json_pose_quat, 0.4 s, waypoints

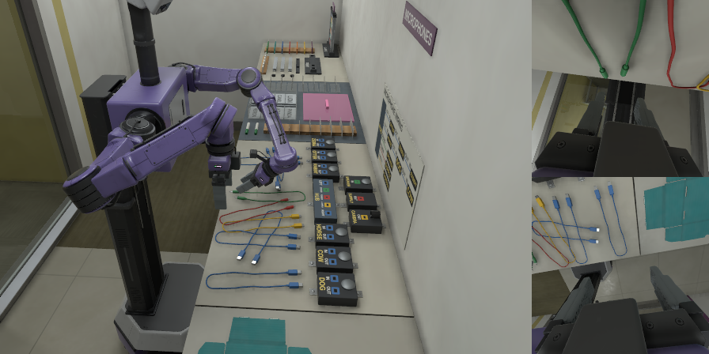R 346 -429 330, 0 0 -100, 0 -100 0, 94. L 342 -4 69, -76 12 -63, -16 -99 0, 50. Base. Camera 508 -1311 951, -5 84 -54, 100 6 0
{"right": {"position": [0.346, -0.429, 0.330], "rotation": [0.000, 1.000, 0.000, 0.001], "gripper": 0.094}, "left": {"position": [0.342, -0.004, 0.069], "rotation": [0.035, -0.901, 0.072, 0.426], "gripper": 0.050}, "base": [0.000, 0.000, 0.000]}

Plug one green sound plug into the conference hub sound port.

{"left": {"position": [0.342, -0.003, 0.032], "rotation": [0.034, -0.902, 0.077, 0.423], "gripper": 0.024}}
